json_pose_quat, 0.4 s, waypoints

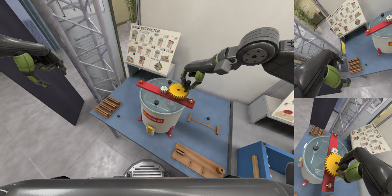R 414 -178 1102, 1 4 -100, 78 63 3, 10, tips 15 32 124, 24 57 125, 6 58 125, -10 43 56, -22 42 51. L 357 301 1193, -1 0 -100, -96 27 1, 33, tips 15 -14 124, 15 -80 125, 6 -44 74, -10 -40 66, -21 -39 59. Base. Camera 99 0 1396, 64 0 -77, 0 -100 0
{"right": {"position": [0.414, -0.178, 1.102], "rotation": [0.004, -0.429, -0.903, -0.020], "gripper": 0.010, "thumb": [0.015, 0.032, 0.124], "index": [0.024, 0.057, 0.125], "middle": [0.006, 0.058, 0.125], "ring": [-0.010, 0.043, 0.056], "little": [-0.022, 0.042, 0.051]}, "left": {"position": [0.357, 0.301, 1.193], "rotation": [0.001, 0.603, -0.798, -0.003], "gripper": 0.033, "thumb": [0.015, -0.014, 0.124], "index": [0.015, -0.080, 0.125], "middle": [0.006, -0.044, 0.074], "ring": [-0.010, -0.040, 0.066], "little": [-0.021, -0.039, 0.059]}, "base": [0.000, 0.000, 0.000]}

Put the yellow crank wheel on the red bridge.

{"right": {"position": [0.413, -0.176, 1.101], "rotation": [0.010, -0.415, -0.909, -0.034], "gripper": 0.000, "thumb": [0.015, 0.044, 0.121], "index": [0.022, 0.051, 0.123], "middle": [0.006, 0.050, 0.121], "ring": [-0.011, 0.042, 0.056], "little": [-0.021, 0.042, 0.051]}, "left": {"gripper": 0.032, "ring": [-0.010, -0.040, 0.065], "little": [-0.022, -0.040, 0.059]}}
